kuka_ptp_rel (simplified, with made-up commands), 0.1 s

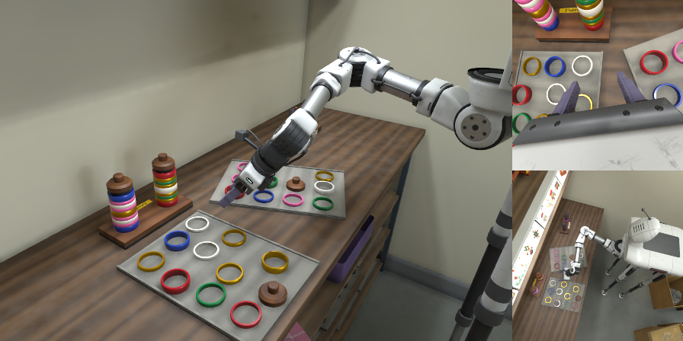R joints 18 100 -102 116 -127 73 93, 722 307 95, 62 17 -77, 27 -96 0, 69. Torso joints 643. Base. Camera 241 943 588, 48 -74 -47, -83 -55 3

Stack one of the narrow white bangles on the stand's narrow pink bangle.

PTP_REL {A1 -3.63, A2 -1.01, A3 -0.21, A4 -2.62, A5 -0.24, A6 0.97, A7 0.66}
